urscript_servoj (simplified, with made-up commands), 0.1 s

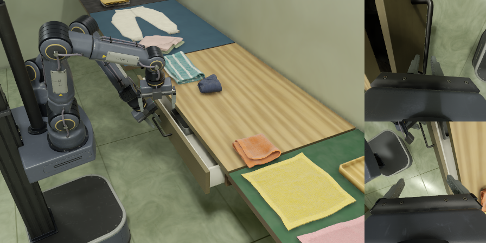R joints 11 3 -6 103 -8 66 -83, 386 -328 289, 8 19 -98, 93 -37 0, 110. L joints -54 67 -16 98 -69 18 14, 462 -113 48, 47 -6 -88, -87 10 -48, 28. Torso joints 420. Base. Camera -71 -1370 1032, 38 71 -59, 87 -50 -4
right: servoj([0.1907, 0.0611, -0.0963, 1.8061, -0.1322, 1.1561, -1.4492])
right: rq_move(0)
left: servoj([-0.9395, 1.1769, -0.2755, 1.7171, -1.2021, 0.3149, 0.2373])
left: rq_move(189)
set_torso([0.420])
set_base([0.000, 0.000, 0.0000])

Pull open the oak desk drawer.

left: servoj([-0.9444, 1.1963, -0.2916, 1.7057, -1.2138, 0.2966, 0.2572])
left: rq_move(238)
set_base([0.000, 0.000, 0.0001])
